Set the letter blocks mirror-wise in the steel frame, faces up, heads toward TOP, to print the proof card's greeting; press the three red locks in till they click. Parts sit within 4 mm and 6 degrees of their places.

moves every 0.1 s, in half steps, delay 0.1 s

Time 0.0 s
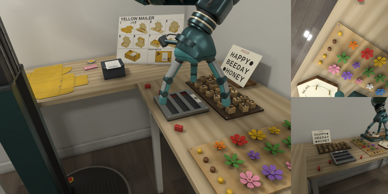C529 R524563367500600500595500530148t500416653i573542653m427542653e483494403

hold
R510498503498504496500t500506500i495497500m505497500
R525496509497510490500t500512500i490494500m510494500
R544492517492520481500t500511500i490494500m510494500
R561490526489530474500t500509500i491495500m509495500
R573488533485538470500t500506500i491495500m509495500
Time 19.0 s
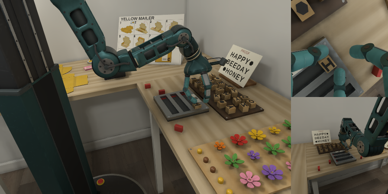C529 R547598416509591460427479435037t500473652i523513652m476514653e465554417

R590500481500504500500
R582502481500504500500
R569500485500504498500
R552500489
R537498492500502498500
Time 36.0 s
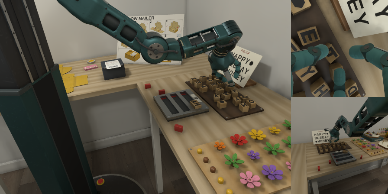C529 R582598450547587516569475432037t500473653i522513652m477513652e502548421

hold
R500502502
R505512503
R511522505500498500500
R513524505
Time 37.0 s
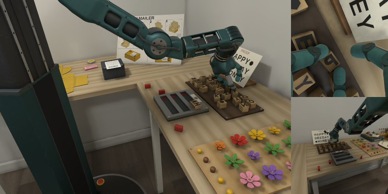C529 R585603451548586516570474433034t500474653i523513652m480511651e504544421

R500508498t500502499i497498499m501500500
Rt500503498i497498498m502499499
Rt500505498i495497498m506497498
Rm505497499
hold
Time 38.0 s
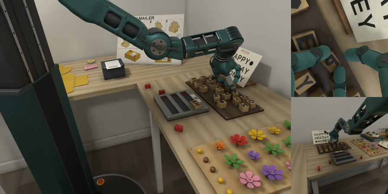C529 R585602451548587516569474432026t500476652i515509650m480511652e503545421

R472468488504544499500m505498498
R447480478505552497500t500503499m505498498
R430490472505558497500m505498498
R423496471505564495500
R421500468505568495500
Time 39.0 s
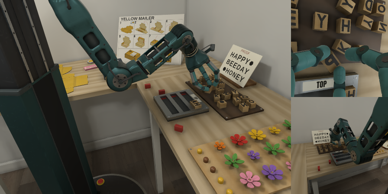C529 R553596437544585471472482406026t500475653i515509650m481511652e464572420

R434502475505562497500m506498498
R443504479505558497500t500504499i501501501m504499499
R458506485502550498500m504499499
R470508489502540498500m504499499
R485506495502524500500m505498498
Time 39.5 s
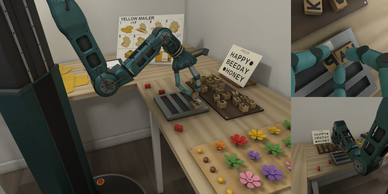C529 R538596431527585456429487431027t500476653i516509651m480511652e456574420

Rm505499498
hold
Rt500503499i501501500m504499499
R500502500m503499499
R501514496m503499499
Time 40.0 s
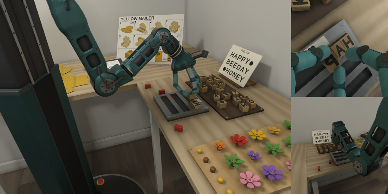C529 R537597430524586455424487436028t500476653i517510651m480512652e456574421

R499524494m504499498
R499524496m505498498
R498516498i499500500m505498498
R498508500m505498498
R496504499m505499498
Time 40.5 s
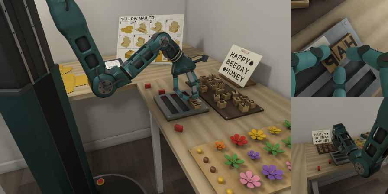C529 R537602429524586455425487436028t500476653i517510651m480512652e454575419

R498504500499500504500m505499498
R502508498498500508500m505499498
R507510497494500517500m505499499
R509508496493500523500t500503499m504499499
R507504495496500518500t500501500m501500500
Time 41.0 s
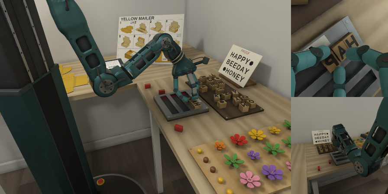C529 R537603429517586452426479436027t500475653i516510651m481511652e459573421

R503502497t500499500m499500500
R501502496i501501500m499501500
Rt500498500i502501500m498501500
Rt500497500i503502500m498501500
Rt500497500i503502500m498501500
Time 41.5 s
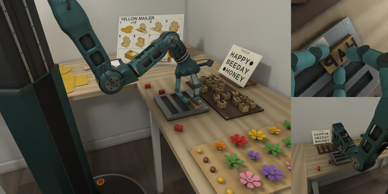C529 R538604428512587452427475436031t500474653i518510651m479512652e461573422

Rt500497500
Rt500497500
R500500500t500497500
R500494500
R500486500498498500500
R502472498485486503500i502501500
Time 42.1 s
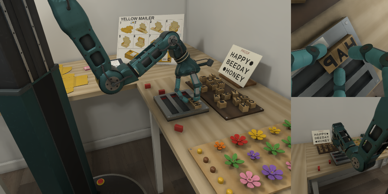C529 R538603428513586451427475436037t500470653i520512651m477513652e461573422

R504460499472472506500t500502500i503502501
R510452502463458510500m499500500
R517448506458450515500i502501501
R526452510452444522500
R534458514449440526500i501501501
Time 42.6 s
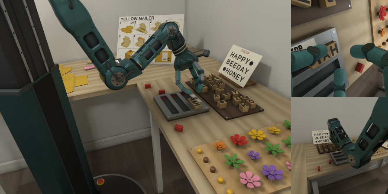C529 R541591428526569433457446427038t500472653i523513652m476514652e466570427

R537468518446432529500
R538478525448426533500
R538488531449420534500
R541494538451416534500
R543496544454412533500
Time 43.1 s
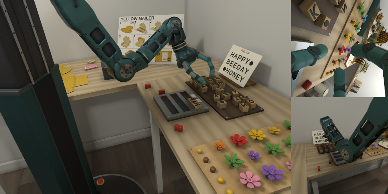C529 R552585435556549433520414454039t500472653i524514653m476514652e471567433

R546496549456410531500
R546496553458408532500
R543494557458408532500
R536496557460408532500
R532496558462412535500
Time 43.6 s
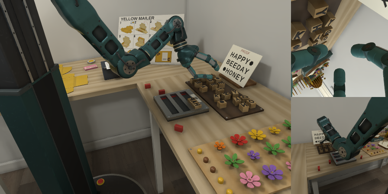C529 R564584450582550473556420521039t500472653i524514653m476514652e474565436

R526500557461416536500
R518508555463420539500
R509522551464426543500
R500532545466432544500
R498540538470440543500
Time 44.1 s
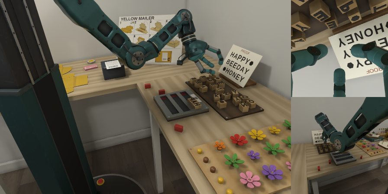C529 R567588464566575506544455578039t500472653i524514653m476514652e484557441

R497542532475446540500
R501540525478454534500
R503536515483462529500
R503524507490478518500
hold
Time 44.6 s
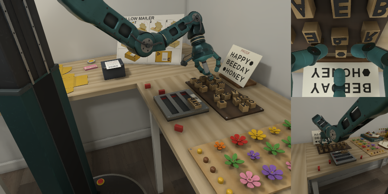C529 R567598470539591511520480596039t500472653i524514653m476514652e492548446

R498500500
hold
R500500500
R507512504
R513522505
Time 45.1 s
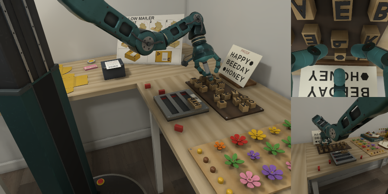C529 R567599470539592511520480596039t500472653i524514653m476514652e492548446

R513524505
R510522502
R504516501
R502512500t500503500i497498500m502499501
Rt500506500i495497500m504498501
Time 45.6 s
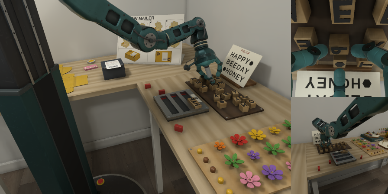C529 R569604471539592511520480596038t500472653i523514653m477514652e494546447

R500504500i496498500m504498500
Rt500504499i495497498m505497498
Rt500503498i494497497
Rt500505498m504498498
Ri494497498
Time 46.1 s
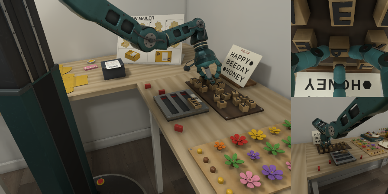C529 R569604471539592511520480596028t500476652i520511652m482510651e494546447

Rm503499499
hold
R500498500t500505498i494496498
R500490500
R500480500500498498500
R497468497500484498500
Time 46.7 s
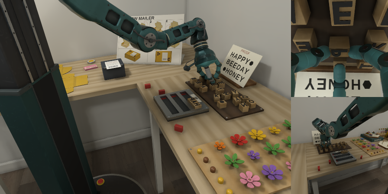C529 R569603471539592511520480596026t500477652i520512653m485509650e494546447

R491462494498468498500
R475470476497452495500
R456484458497442495500
R439494441497434495500
R434496436497428493500
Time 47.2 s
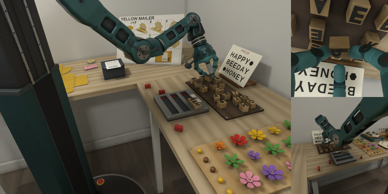C529 R563596465535591523484481597026t500477652i520512653m485509650e482560436

R433500434495424493500
R433500434495422493500
R434500436495422493500
R436500437495424493500
R443502444497430493500
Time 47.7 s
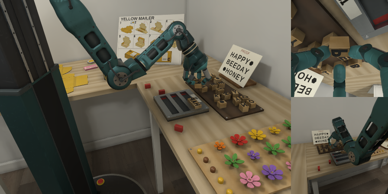C529 R545596449519590539426487566026t500477652i520512653m485509650e463572420

R451502452497436495500
R465506466497446495500
R475508474497456495500
R487506487498474498500
hold
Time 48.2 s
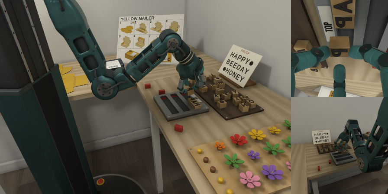C529 R535597439504590542403493524026t500477652i520512653m485509650e457574414

hold
hold
R500514498500500502500
R501524496
R501524496
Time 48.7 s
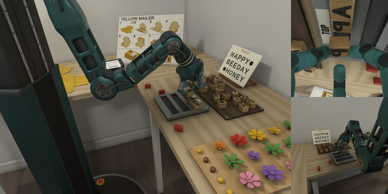C529 R534600439502591542403492522026t500477652i520512653m485509650e457574414

R498516498
R496508499500500500500
R496504499
R498504498499500504500
R502506498498500510500
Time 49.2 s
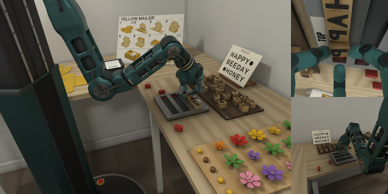C529 R534602439501591542403491522026t500476652i520512653m485509650e456575414

R507510497496500518500
R509510498493500523500t500504499i495497498
R506506499494500517500t500501500i498499500
Rt500499500i501500500m499500500
R498500502t500499500i501501500m499501500
